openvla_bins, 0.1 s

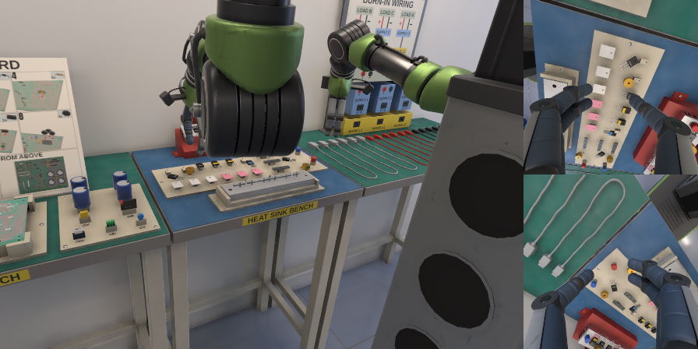R 192 -129 937, -8 90 43, -17 41 -89, 48, tips 0 -33 145, 12 32 147, -12 32 147. L -151 -73 802, -7 90 43, -61 -39 70, 52, tips 0 35 146, 12 -34 147, -12 -34 147. Base. Camera 392, 7 -90 -43

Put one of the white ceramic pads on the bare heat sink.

131 129 128 127 131 129 60 128 127 128 128 129 128 128 129 128 131 131 129 127 131 129 62 128 125 128 128 131 128 128 131 128 128 128 128
